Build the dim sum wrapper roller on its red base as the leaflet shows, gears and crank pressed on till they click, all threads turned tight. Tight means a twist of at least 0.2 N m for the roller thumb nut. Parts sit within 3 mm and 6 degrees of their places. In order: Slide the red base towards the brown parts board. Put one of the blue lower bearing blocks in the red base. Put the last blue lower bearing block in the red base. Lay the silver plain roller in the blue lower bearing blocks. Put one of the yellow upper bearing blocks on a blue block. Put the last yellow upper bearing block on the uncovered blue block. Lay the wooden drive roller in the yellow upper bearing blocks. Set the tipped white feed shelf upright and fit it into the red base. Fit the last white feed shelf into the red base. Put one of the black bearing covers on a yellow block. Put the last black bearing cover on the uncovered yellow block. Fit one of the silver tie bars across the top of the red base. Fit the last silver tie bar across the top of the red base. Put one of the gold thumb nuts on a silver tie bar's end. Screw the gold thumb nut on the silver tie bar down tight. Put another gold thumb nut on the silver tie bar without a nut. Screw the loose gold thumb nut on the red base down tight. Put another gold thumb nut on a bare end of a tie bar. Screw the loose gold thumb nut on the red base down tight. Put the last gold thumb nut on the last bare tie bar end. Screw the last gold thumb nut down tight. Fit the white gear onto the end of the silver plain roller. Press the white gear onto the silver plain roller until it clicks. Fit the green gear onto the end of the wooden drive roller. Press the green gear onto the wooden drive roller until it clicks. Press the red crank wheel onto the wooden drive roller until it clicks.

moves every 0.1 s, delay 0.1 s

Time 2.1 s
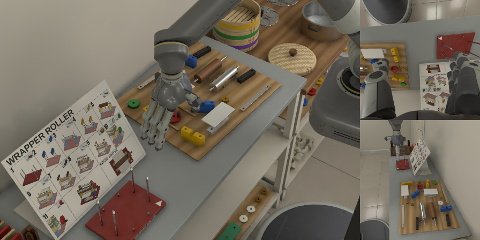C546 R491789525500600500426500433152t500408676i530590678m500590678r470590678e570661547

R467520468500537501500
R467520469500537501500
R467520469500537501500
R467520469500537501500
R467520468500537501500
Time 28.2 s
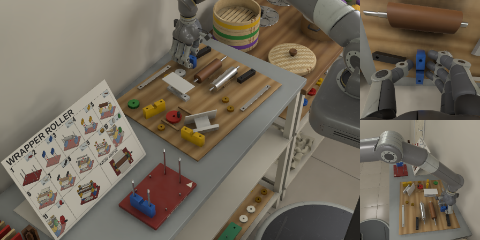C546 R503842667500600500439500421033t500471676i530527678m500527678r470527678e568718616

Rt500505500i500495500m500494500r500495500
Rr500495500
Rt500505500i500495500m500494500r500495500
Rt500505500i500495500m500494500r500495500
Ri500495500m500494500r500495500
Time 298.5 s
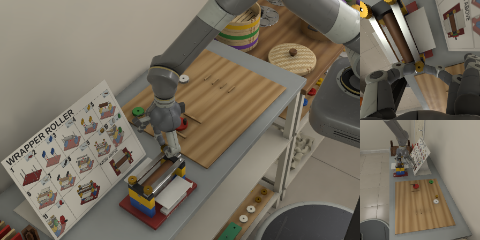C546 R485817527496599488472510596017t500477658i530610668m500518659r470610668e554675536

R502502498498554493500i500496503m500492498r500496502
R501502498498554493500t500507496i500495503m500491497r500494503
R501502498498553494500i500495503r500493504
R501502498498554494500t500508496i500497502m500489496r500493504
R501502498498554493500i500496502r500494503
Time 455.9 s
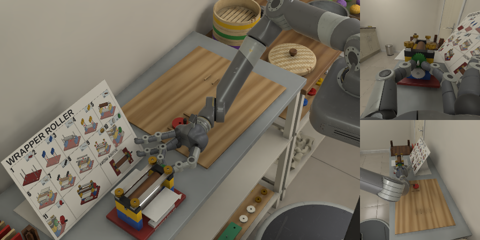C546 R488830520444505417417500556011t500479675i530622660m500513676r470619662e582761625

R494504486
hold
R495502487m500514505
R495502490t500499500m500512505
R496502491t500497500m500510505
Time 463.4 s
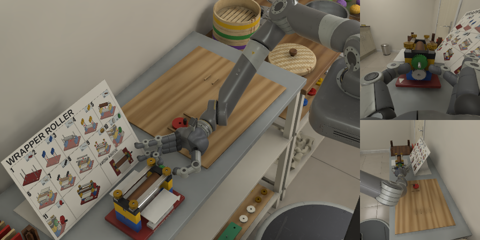C546 R487829518440507420420500560043t500465658i530613667m500532661r470611667e586764626

R504488505i500509493r500508494
R501490501500500500500
Ri500503497
Ri500503497r500501499
Ri500504497r500502498
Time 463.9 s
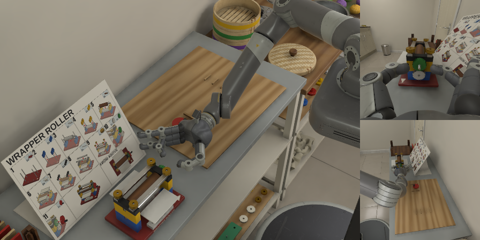C546 R489824521440507420420500560047t500464657i530621660m500534660r470623659e589760629

Ri500505496
Rt500498503m500502502
Rt500486513m500514512r500503497
Rt500468520i500499500m500535519
Rt500451516i500501499m500543516
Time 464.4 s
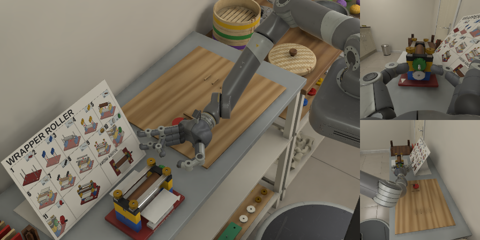C546 R489824521440507420420500560053t500461661i530625657m500538663r470622659e589760629

Rt500458508m500537508
Rt500472500i500504496m500525500
Rt500486498i500503497
Rm500506499
Rt500498499i500503497
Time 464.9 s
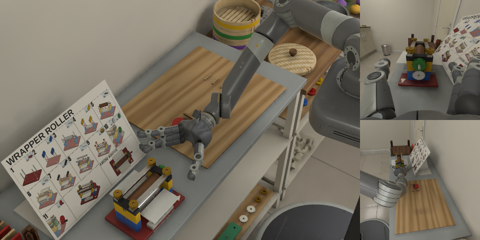C546 R489824521440507420420500560152t500409677i530623659m500589679r470622659e589760629

R500496502501500499500t500508500i500502498m500491500r500502498
R501489504503500498500t500512500m500488500
R501487509506500496500t500510499m500489499
R502492515509500493500t500509499m500490499r500503497
R502498520512500491500t500508499m500489500
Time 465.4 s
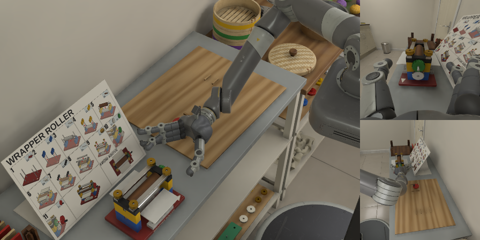C546 R489821524440515421420500560136t500419677i530621660m500578678r470621660e589748631

R502501522514500490500t500507500m500488500
R502502522515500489500t500507500m500488500e484438490
R502502522515499488500t500507500m500488500e480434483
R501502522515499488500t500507499m500488500e478437476
R502502522515500489500t500508499m500488500e477437469
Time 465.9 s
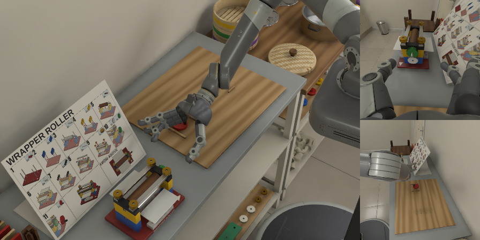C546 R491822535446543428420500560112t500428676i530621660m500562678r470621660e584723628

R502502522515500489500t500508499m500488500e475439461
R502502521515500489500t500509500m500489500
R501503522516500489500t500509500m500495500
R501503522516499488500t500510500m500495500
R501502521515499488500t500510500
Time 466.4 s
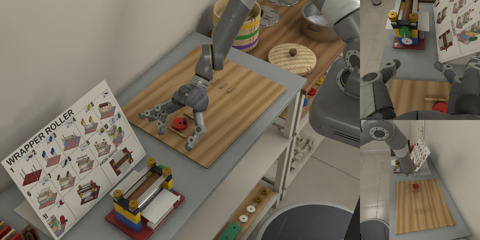C546 R492824548457571444421500561085t500439676i530621660m500547678r470621660e572692607

R501502521515500489500t500510500
R501503521515500489500t500504500m500499500
R502504521515500489500t500504500i500502498m500491499r500503497
R501504521515499489500t500505500i500503497m500499500r500504496
R502505521516499488500m500501500
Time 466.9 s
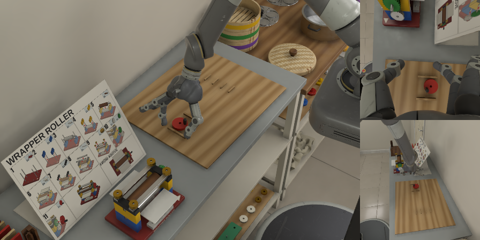C546 R493826560474590466421500561071t500449676i530621660m500543678r470621661e560678576

R502505522516500488500i500505496r500503497
R502505521516500488500
R502505522516499488500
R502506522516499487500r500503497
R502507522516500488500r500503497
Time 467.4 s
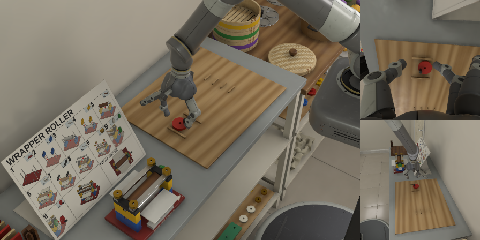C546 R494828572494600492420500560067t500453676i530624657m500544678r470619662e551680550

R502508520515500489500r500506495
R502511516512499491500r500507494
R502516510508499494500
R502516505
R501510502
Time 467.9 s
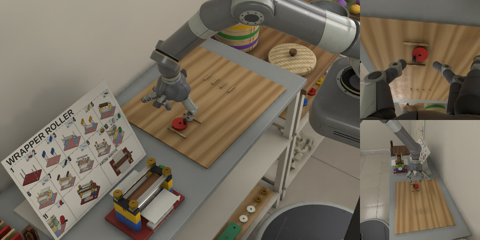C546 R495832582511598515420500560067t500453676i530625657m500544678r470624658e543692535

hold
hold
hold
hold
R501507501
R502514502
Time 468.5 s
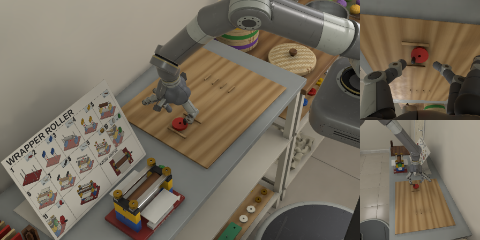C546 R495835582512598516420500560067t500453676i530625657m500544678r470625657e542694534

R502519502
R502520501
R501518501
R501514501
R500508500
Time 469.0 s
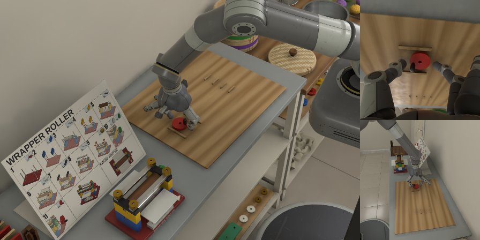C546 R496844583512598516420500560067t500453676i530625657m500544678r470625657e539700536

hold
Rt500501500
hold
Rt500504500m500497501
Rt500505500m500496500
hold
Rm500495500
Rt500505500
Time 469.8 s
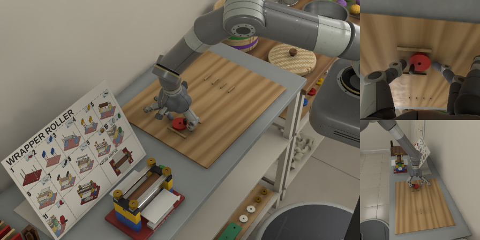C546 R496845583512598515420500560064t500454676i530625657m500542678r470625657e539701536

hold
Rt500503500i500499501
Rt500509499i500496504m500487498r500497503
Rt500515498i500493506m500479496r500493506
Rt500517497i500492507m500478495r500491508
R499503501501500500500t500518497i500490508m500483496r500492507
R499499501t500518497i500492506m500484496r500492506
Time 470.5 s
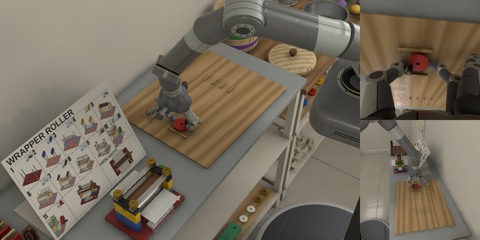C546 R496845583513598515420501560049t500458675i530616665m500530676r470617664e538701537

R499494501i500493505r500492506
R500486500m500481495r500494504
R501478499500500502500i500497502r500494504
R500475494496500504500t500514497i500497502r500497502
R501476488491500507500i500497502r500497502
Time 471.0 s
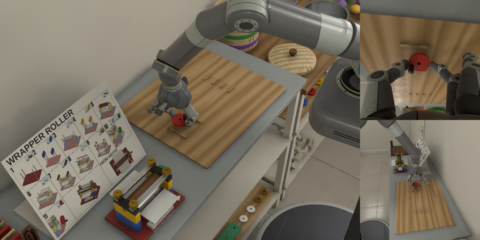C546 R496838582510598515420499560048t500461675i530609669m500533677r470608670e541697536

R501483483487500509500
R502491480485500511500
R502496479484500511500
R501496479484500511500e518485549
R501495479483500512500e519490550
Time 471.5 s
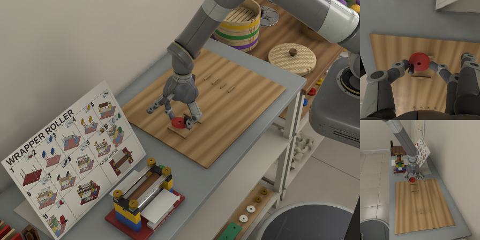C546 R496832572492599490420500560048t500461675i530607671m500533677r470606672e550682553

R501495479483500512500e518495549
R501496479484501512500e517500548
R501497479484501512500e517505548
R501497479483500512500e518512553
R501496478483500512500e521519558
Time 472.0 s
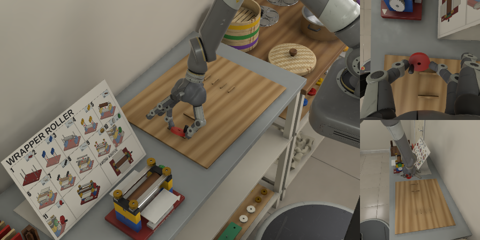C546 R496830560472588463420500560048t500461675i530607671m500533677r470606672e559679577

R501496478483500512500e522526559
R500497479483500513500e522532557
R500497478483500513500e521538553
R500497478483500512500e521542548
R500497478483500512500e520545543
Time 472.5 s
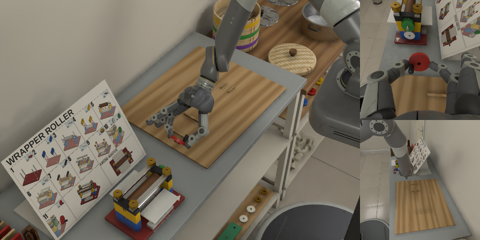C546 R496827546453563438420500560048t500461675i530607671m500533677r470606672e572697610

R500497478483500512500e517550537
R500497478483501512500e515552531
R500498478484501512500
R501499479485500512500
R500501482487500510500
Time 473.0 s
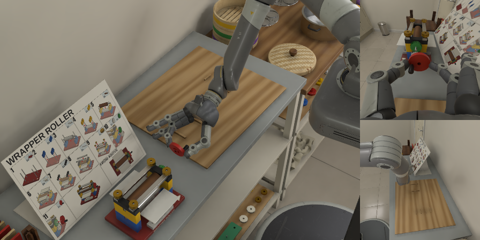C546 R496825535443534425420500560048t500461675i530607671m500533677r470606672e578718623

R501509488491500506500
R500514493495500503500
R500511497
R500504500499500501500
R501501500
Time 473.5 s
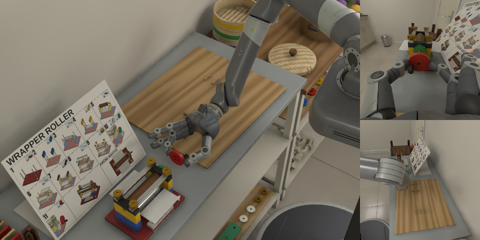C546 R496829530441520422420500560048t500461675i530607671m500533677r470606672e580737627

hold
hold
hold
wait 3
R494500493
R489501487499501500500m500479494
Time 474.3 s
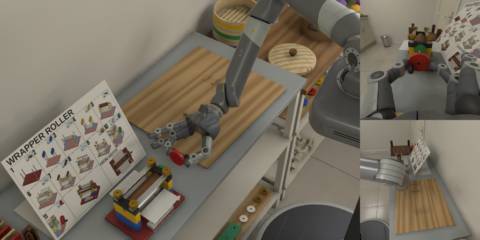C546 R496829530441520422420500560048t500461675i530607671m500533677r470606672e579738627

R487502484
R489501486
R493500490
R496500493
R496499495
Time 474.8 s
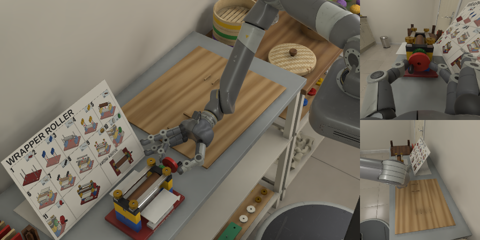C546 R491830523441519422420500561048t500461675i530607671m500532677r470606672e576742624

R496499495
R496500494
R496500494
R497500497
R499500499
